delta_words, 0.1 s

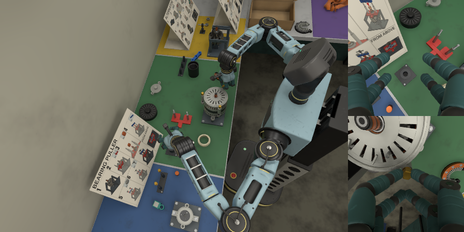R 170 1024 725, 7 100 3, -36 -1 93, 9, tips 19 -11 130, 19 14 130, -19 4 130, -19 -6 130. L -146 963 409, -39 74 54, 81 0 59, 47, tips 19 32 131, 19 -32 131, -19 -32 131, -19 32 131. Base. Camera 1198, -11 88 47, 99 12 0

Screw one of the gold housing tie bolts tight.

R right 2 up 1 near 9 cw 32 tipright 1 close 9t500514493i500478489m500478487r500521488 L up 1 tipaway 0t500500500i500500500m500500500r500500500 B500500500
